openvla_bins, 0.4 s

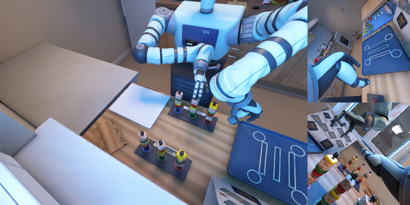R 189 -30 619, -10 93 36, -33 31 -89, 24, tips 46 88 62, 23 121 81, 3 129 86. L 301 61 484, 8 60 80, -100 8 3, 27, tips 13 -12 105, 13 -67 105, 5 -37 62. Base. Camera 634, -8 -63 -77

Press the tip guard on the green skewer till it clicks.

130 153 158 128 128 128 78 128 128 128 128 128 128 128 128 128 128 128 128 128 128 128 87 128 128 128 128 128 128 128 128 128 128 128 128
